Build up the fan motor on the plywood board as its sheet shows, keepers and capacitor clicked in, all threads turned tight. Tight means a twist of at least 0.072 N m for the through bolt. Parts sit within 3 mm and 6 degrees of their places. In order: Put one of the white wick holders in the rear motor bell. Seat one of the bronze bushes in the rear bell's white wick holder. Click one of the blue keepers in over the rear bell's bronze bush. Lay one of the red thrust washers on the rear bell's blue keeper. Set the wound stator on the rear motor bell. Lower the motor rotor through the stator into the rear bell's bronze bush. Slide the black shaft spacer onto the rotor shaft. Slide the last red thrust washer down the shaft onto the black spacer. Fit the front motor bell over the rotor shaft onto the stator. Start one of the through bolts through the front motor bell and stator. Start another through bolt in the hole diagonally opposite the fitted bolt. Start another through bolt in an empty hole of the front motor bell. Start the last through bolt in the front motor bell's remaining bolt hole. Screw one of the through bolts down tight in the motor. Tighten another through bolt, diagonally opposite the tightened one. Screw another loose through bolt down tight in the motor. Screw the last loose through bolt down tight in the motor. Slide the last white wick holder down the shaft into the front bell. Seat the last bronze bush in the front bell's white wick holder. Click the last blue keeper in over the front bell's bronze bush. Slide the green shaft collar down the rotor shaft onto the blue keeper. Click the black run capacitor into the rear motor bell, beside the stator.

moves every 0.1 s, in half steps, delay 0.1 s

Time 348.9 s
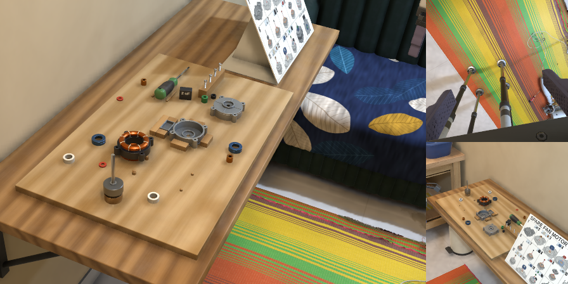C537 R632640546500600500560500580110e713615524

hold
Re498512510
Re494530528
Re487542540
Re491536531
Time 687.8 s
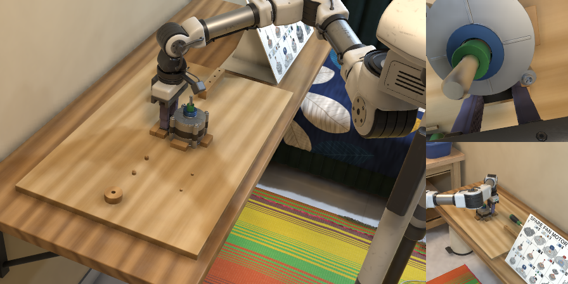C537 R491711551499600500462500407033e575634580

hold
hold
R500500500500500500500
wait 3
R500500500500500500511
hold
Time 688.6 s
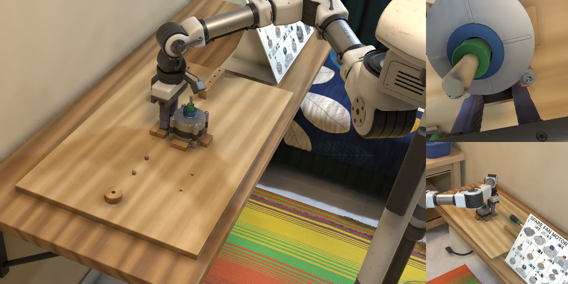C537 R491711551500600500463500407033e575634580

hold
hold
hold
hold
R500484500
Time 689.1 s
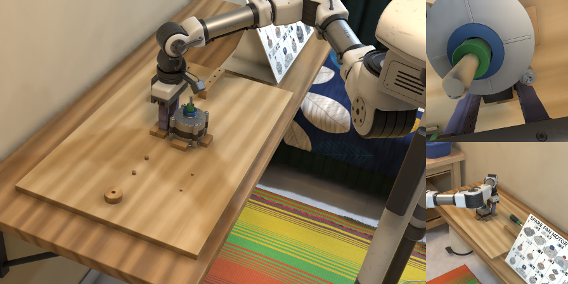C537 R491711551500600500463500407044e575634580

R500464500500500500516
R500440500
R499420498
R500400500
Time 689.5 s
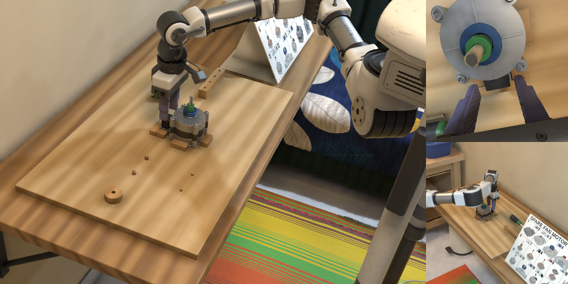C537 R491702551500600500463500407044e576631579

R500392500
R500390500e504470491
R499396498e500488496
R500416500e497488495
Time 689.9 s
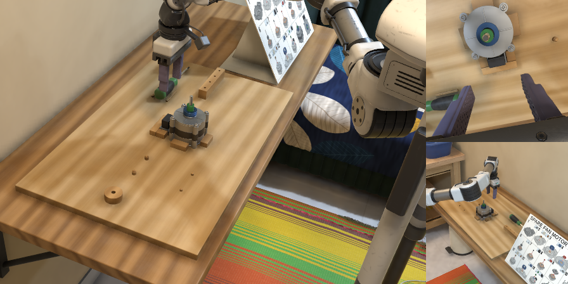C537 R491679550499600500463500407060e578622577

R499440498
R499468498
R500490500
hold
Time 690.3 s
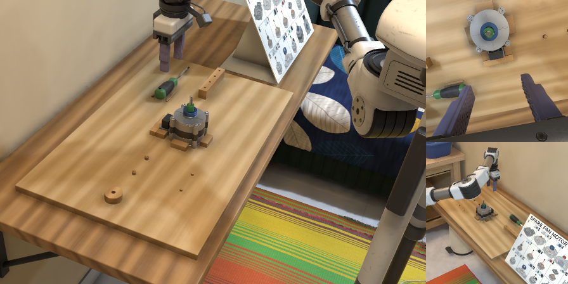C537 R491669550500600500463500407060e578619576

hold
hold
hold
hold
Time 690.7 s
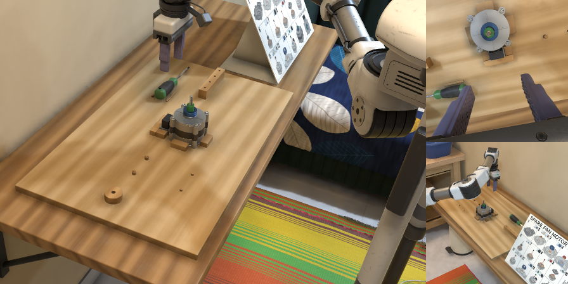C537 R491669550500600500463500407060e578619576

hold
hold
hold
hold
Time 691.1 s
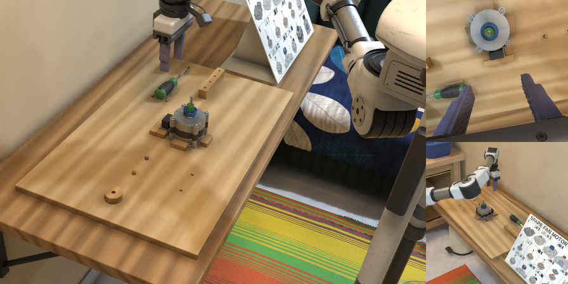C537 R491669550500600500463500407060e578619576

done
